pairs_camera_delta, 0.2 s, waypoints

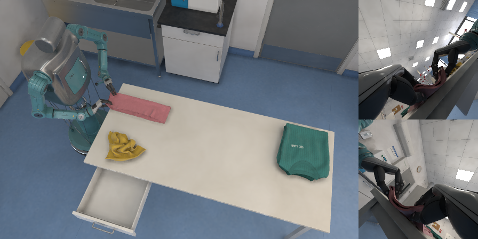R -519 -119 2238, 80 -6 60, 43 -64 -64, 1, tips 15 35 126, 21 52 126, 5 51 127. L -499 -194 2285, 49 87 4, -25 9 96, 1, tips 15 -36 125, 21 -52 126, 4 -52 126. Base. Camera 2678, -3 -52 -85

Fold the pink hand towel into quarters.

R: position x=+7 y=-6 z=-14 rotation rx=-0.8 ry=-1.3 rz=+1.7 grip=-1 thumb thumb_x=+5 thumb_y=+41 thumb_z=-20 index index_x=-2 index_y=-24 index_z=-13 middle middle_x=+0 middle_y=-16 middle_z=-9 | L: position x=+9 y=-7 z=-15 rotation rx=+1.9 ry=-1.2 rz=+0.3 grip=-1 thumb thumb_x=+4 thumb_y=-39 thumb_z=-19 index index_x=-3 index_y=+26 index_z=-13 middle middle_x=+1 middle_y=+11 middle_z=-6
